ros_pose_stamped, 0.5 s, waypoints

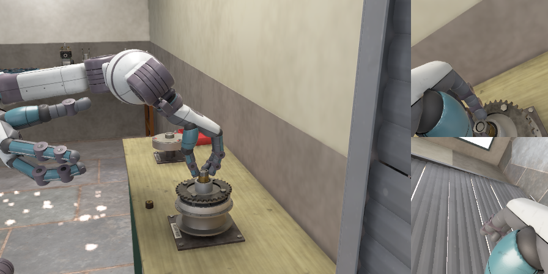R 617 -520 358, 99 -3 11, 1 -91 -41, 119, tips 21 -14 152, 30 130 154, 6 130 155. L 848 -235 169, 0 0 -100, -95 -31 0, 16, tips 21 -40 154, 30 -81 155, 6 -72 155. Base. Camera 765 -1168 541, 9 95 -30, 100 -10 -1
right_pose: {position: {x: 0.6171, y: -0.5202, z: 0.3584}, orientation: {x: -0.651, y: 0.150, z: -0.730, w: 0.144}}
right_gripper: {position: 0.1190}
right_thumb: {thumb_x: 0.0213, thumb_y: -0.0136, thumb_z: 0.1519}
right_index: {index_x: 0.0299, index_y: 0.1296, index_z: 0.1536}
right_middle: {middle_x: 0.0057, middle_y: 0.1303, middle_z: 0.1545}
left_pose: {position: {x: 0.8475, y: -0.2351, z: 0.1695}, orientation: {x: 0.809, y: -0.588, z: -0.001, w: 0.001}}
left_gripper: {position: 0.0160}
left_thumb: {thumb_x: 0.0214, thumb_y: -0.0397, thumb_z: 0.1538}
left_index: {index_x: 0.0300, index_y: -0.0805, index_z: 0.1548}
left_middle: {middle_x: 0.0057, middle_y: -0.0716, middle_z: 0.1545}
base: {forward: 0.0000, left: 0.0000, turn_left: 0.000}

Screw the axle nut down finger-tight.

right_pose: {position: {x: 0.6174, y: -0.5202, z: 0.3583}, orientation: {x: -0.651, y: 0.150, z: -0.730, w: 0.144}}
right_thumb: {thumb_x: 0.0212, thumb_y: -0.0135, thumb_z: 0.1519}
right_index: {index_x: 0.0300, index_y: 0.1295, index_z: 0.1536}
right_middle: {middle_x: 0.0057, middle_y: 0.1302, middle_z: 0.1545}
left_pose: {position: {x: 0.8479, y: -0.2350, z: 0.1690}, orientation: {x: 0.809, y: -0.588, z: -0.001, w: 0.001}}
left_gripper: {position: 0.0000}
left_thumb: {thumb_x: 0.0234, thumb_y: -0.0596, thumb_z: 0.1480}
left_index: {index_x: 0.0290, index_y: -0.0683, index_z: 0.1515}
left_middle: {middle_x: 0.0066, middle_y: -0.0641, middle_z: 0.1519}
base: {forward: -0.0001, left: 0.0000, turn_left: 0.000}
